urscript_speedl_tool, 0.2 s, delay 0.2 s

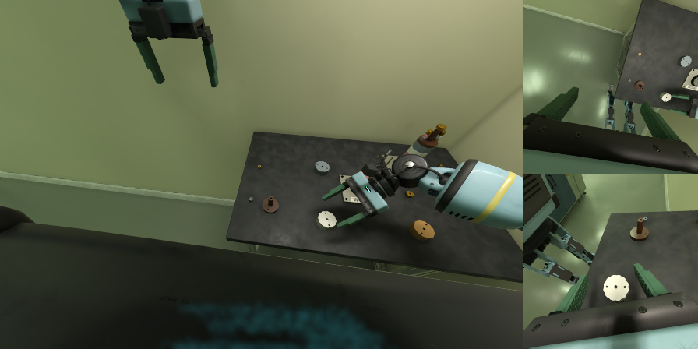R 212 468 235, -76 62 -20, -25 1 97, 80. L -158 162 384, 0 100 0, 99 0 -13, 110. Base. Camera 556, 0 79 62, 100 0 0

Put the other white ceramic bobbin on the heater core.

speedl(in_tool([-0.005, -0.002, 0.005, 0.00, 0.00, 0.00]), a=5) # right
rq_move(69) # right
speedl(in_tool([0.000, 0.000, 0.000, 0.00, 0.00, 0.00]), a=5) # left
rq_move(0) # left
set_base([0.000, 0.000, 0.00])
